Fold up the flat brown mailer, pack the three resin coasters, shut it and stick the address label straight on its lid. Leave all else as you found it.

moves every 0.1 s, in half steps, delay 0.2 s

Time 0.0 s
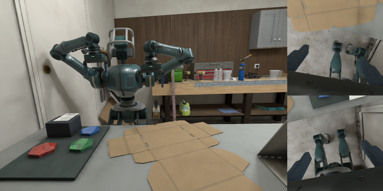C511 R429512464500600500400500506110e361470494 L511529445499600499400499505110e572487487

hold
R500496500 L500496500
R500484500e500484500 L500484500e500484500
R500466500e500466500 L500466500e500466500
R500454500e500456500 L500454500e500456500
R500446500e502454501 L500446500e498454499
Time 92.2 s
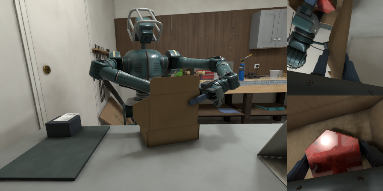C511 R519581401504597475402499478102e446500424 L544538391408534480521501402023e615502472

R477394508512506496460
R466392510519512491460e440446508
R449396509532530474460
R434402507546548463460
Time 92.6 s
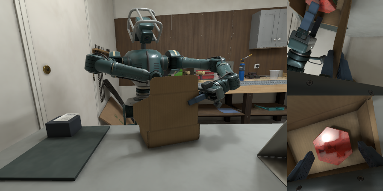C511 R515558403508598483401505484082e437489424 L545538391408534480521500402009e615502472

R425406499553558457460
R425410488553560455460
R431412474553562455460
R441418460554564459464
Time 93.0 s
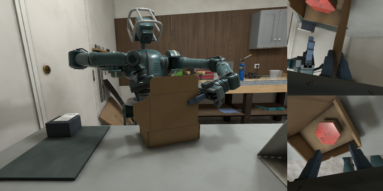C511 R500537403538592509411533530046e412489433 L545538391408534480521500402009e615501472

R457428441555562460500
R476442423558560464500
R497464403563554468500e533514477 Le500504500
R515486391564546470510
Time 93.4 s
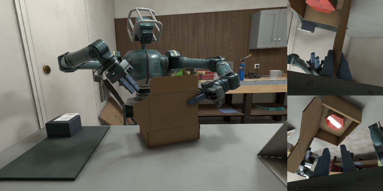C511 R490522393567572517443535575015e403493438 L545538391408534480521500402009e615501472

R520526404555534471500
R519564428542522472500
R514586456523512475500
R509592482510504480515
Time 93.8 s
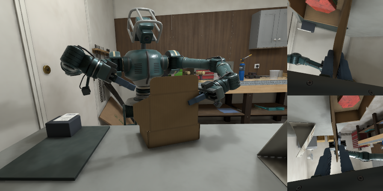C511 R493525370588543520476502597021e418501430 L545538391408534480521500402009e615502472

R503558525502502490500
R498520558499500497521
R498500568
R508500564499500502519
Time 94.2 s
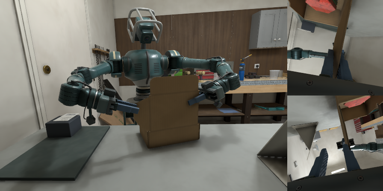C511 R494537374592534520479500598043e415510433 L545538391408534481520500402009e615502472

R520502551e461494521
R531500541500498500511e484494508 Le505492504
R541500528
R544500518500498500494
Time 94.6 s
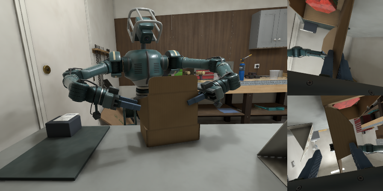C511 R497538383592534519480500598066e406510437 L544538391408534482519500402009e615501472

R546502510
R547500507500500500479
R548498500
R548498498500498500472
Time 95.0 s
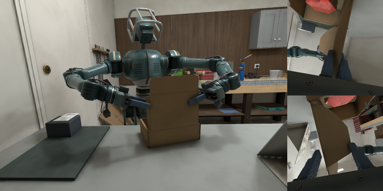C511 R507538387592534520479500598054e410511435 L545538391408534480521500402009e615501472

R540500493
R527500492500500500461
R515500495
R507500499
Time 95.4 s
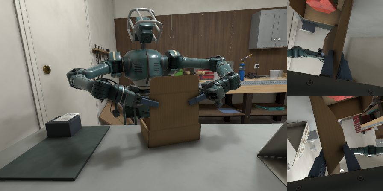C511 R515538385592534520479500598022e416511432 L545538391408534481520500402009e615501472

R504500502
hold
hold
R501500498503500499516
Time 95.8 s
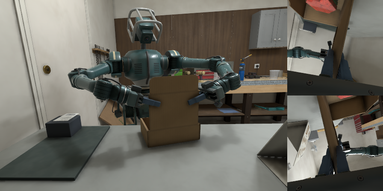C511 R515537384592535520479501598008e417511432 L545538391408534482519500402009e615501472

R495500491503502499537
R464496487
R430490486499502502521
R410476482498500510500
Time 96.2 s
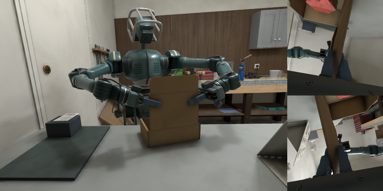C511 R514537383592534520479500598023e416511432 L545538390408534480522500402009e615501472

R411462479495498522484e469446507
R436440471490500539500
R474420468489500552500
R520416472487498562500
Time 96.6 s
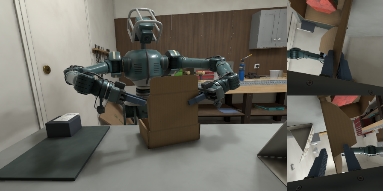C511 R495529378585550518480500598022e410500434 L545538391408534480522500402009e615501472

R559426479487498564500
R587452493489500552500
R602478505493502538500
R600500513495500528500
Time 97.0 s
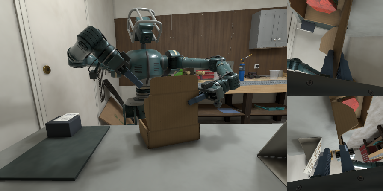C511 R505512373556582512479500598021e430480427 L545538391408534480522500402009e615501472

R592510519495498522508
R552510521497500512500
R513506525498500504520
R491508531e462492504
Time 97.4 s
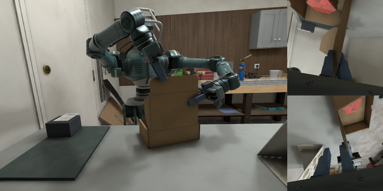C511 R523513377541591509479499598028e449475426 L545538391408534480521500402009e615501472

R490514539500500500512
R494528541 L502498496
R494542534501500498503
R495552528
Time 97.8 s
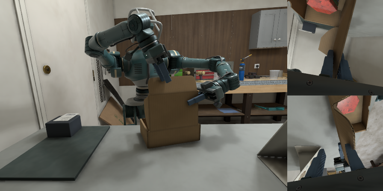C511 R521515384541591508480501598048e440474427 L544538391408535481519499402010e615501472

R495552522
R498542516
R500530511 L502498496502498501514
R500518506 L503498493
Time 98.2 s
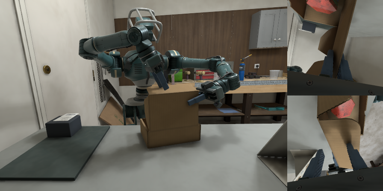C511 R521524388542590508480500598049e435477426 L545538391408534481520499402010e615501472

R499510502 L511500494502498501532
L541502506
L577504519500500500509
L600506524500500500500
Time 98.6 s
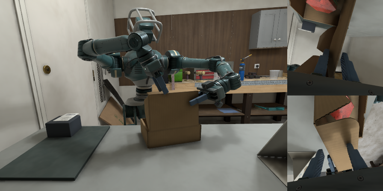C511 R521526389542590509480500598050e435478426 L548538391408534481521500402040e616501473

L605510519499502497460
L577520508485512485460
R499506502 L545528495468524472500
R495508517 L517530485455534462500e474486468
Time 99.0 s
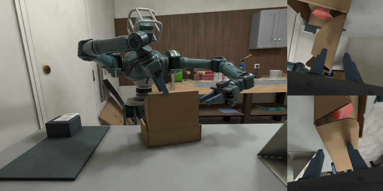C511 R521526389542590509480500598050e434478426 L568540395409536481519497402027e620502478

R491510533500500500503 L503530482450538458500e474478470
R489512541 L494530482449538455500
R489518543499498502506 L484532480449538455500
R489524541498498506500 L468536474450540458500
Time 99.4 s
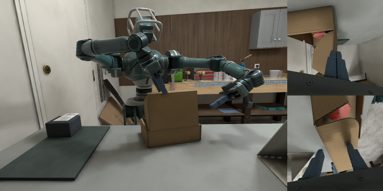C511 R519528396542590509480500598050e430478427 L571547391420559488484459410000e615499472

R488526538498500510500e491488505 L457538473457540463500
R492518525499500508500e498486504 L470524483474526479500
L490506494
R499504502 L501500498498500499500
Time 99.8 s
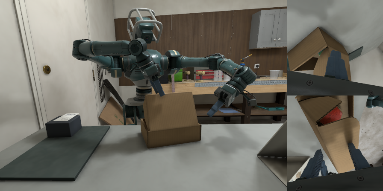C511 R518532403538592508480500598056e427476429 L564554387433573487451444433000e610498467

hold
R500502500
hold
hold
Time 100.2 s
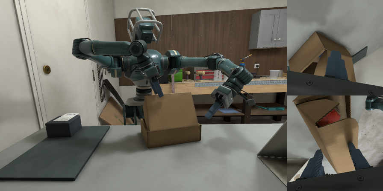C511 R517532403537593508479500598056e427476429 L564554387434574487449443435000e610498467

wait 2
L499500502
hold
L501500503
hold
L500500500
R500504500499500502505 L493502497499504497500
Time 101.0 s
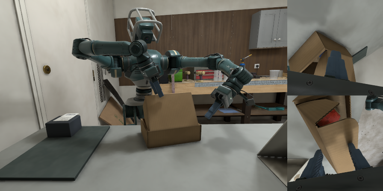C511 R517532403537593508479500598056e427476429 L564554387434574487449443435000e610498467

R497516507500502506500 L462516482488520488500
R495532517497504512508 L427532468474536479500
R498542525496502516500 L399542462472538478500
R504542528496500516504 L390544467479530483500
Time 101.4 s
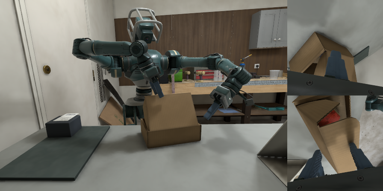C511 R517535405533594507481500598067e429475428 L556557383438578489436442449000e603499462

R506538526490502513500 L390544478489516491500
R504534521486504512504 L406538487495504496500e438514477
R505528515485502509500 L440526503e472502490
R505522509489502506500 L480510516
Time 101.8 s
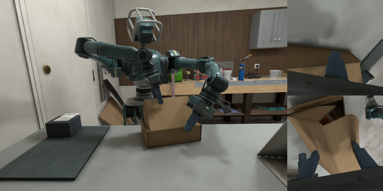C511 R517543410523597502482503598075e433474428 L535566379443582489425444464000e586503454

R502514505494502504500 L498502514
hold
hold
hold
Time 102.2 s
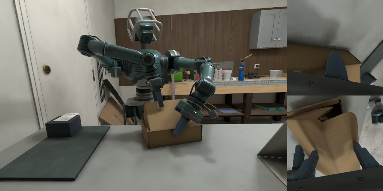C511 R518547412519598495483508598076e436472428 L530568381444582489425444465000e588502454

R502512490490502498497
R503522482482504497500
R504526480478504495495
R503524482480504496492
